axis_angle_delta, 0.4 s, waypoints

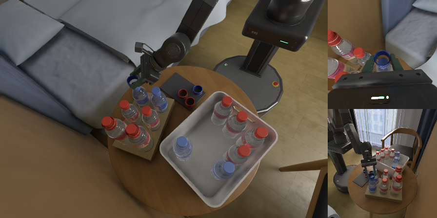R 686 -374 907, 50 -62 -61, -78 -63 0, 46. Camera 899 -9 1450, -28 -32 -90, -54 83 -12

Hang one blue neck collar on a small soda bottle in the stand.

position: 0.0 0.0 -2.2; rotation: -0.26 -0.96 -0.11 0.4; gripper: 4.3
